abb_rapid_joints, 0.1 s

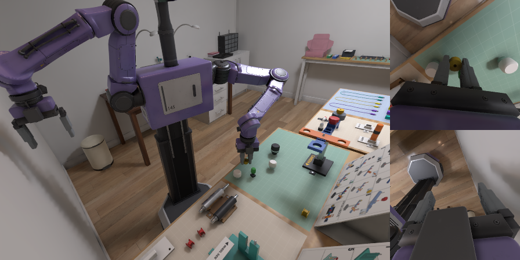R joints 170 -20 -71 128 40 -82 -55, 204 -487 397, 0 0 -100, 0 -100 0, 94. L joints 71 61 81 129 -87 -91 69, 353 189 64, 0 -1 -100, 48 88 -1, 26. Torso joints 788. Base. Camera 850 -295 682, -77 36 -53, 48 87 -10
T_ROB_R: MoveAbsJ [169.9,-20.0,-71.3,127.8,40.5,-81.7,-54.6], vmax, fine, tool0;
T_ROB_R: g_MoveTo 94.0;
T_ROB_L: MoveAbsJ [70.8,61.2,80.9,128.6,-86.9,-90.5,69.4], vmax, fine, tool0;
T_ROB_L: g_MoveTo 25.6;
Set_torso [787.9];
Set_base [0.0,0.0,0.0];

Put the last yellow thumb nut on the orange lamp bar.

T_ROB_L: MoveAbsJ [76.6,64.8,82.9,127.1,-78.1,-93.3,79.7], vmax, fine, tool0;
T_ROB_L: g_MoveTo 0.6;
